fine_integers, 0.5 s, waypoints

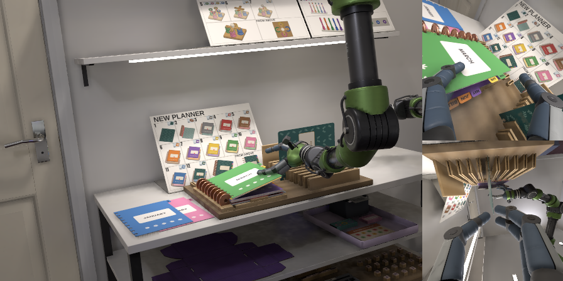R 513 -203 946, -4 98 -21, -100 -4 2, 7, tips 0 -13 145, 12 12 146, -12 11 146. L 485 225 891, 79 54 -29, 60 -63 49, 96, tips 0 57 146, 12 -56 147, -12 -56 146. Base. Camera -796 1016 1295, 89 -41 -21, -43 -90 -8
51340,-20331,94570,-13892,13515,11411,717,0,-1265,14518,1151,1185,14624,-1152,1139,14628,48547,22492,89106,-21030,-13331,-18561,9595,0,5700,14589,1151,-5587,14708,-1151,-5623,14646,0,0,0

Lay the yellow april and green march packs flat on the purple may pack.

51363,-20348,94561,-13886,13515,11420,695,0,-1211,14526,1151,1133,14619,-1151,1147,14624,48464,22111,88315,-21032,-12740,-18658,10010,0,5728,14585,1152,-6948,14314,-1151,-5183,14754,12,2,-2
